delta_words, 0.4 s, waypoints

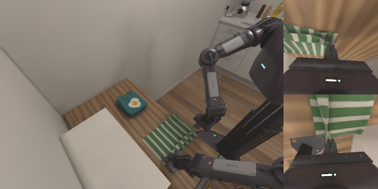R 355 871 460, -17 97 19, -64 -26 72, 2. L 123 873 243, -36 87 35, -69 0 -73, 2. Base. Camera 1725, -2 75 66, 100 3 0

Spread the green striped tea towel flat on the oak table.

R left 9 up 32 away 12 tipaway 0 close 2 L left 10 up 31 away 13 tipaway 1 ccw 2 tipleft 1 close 2 B500500500
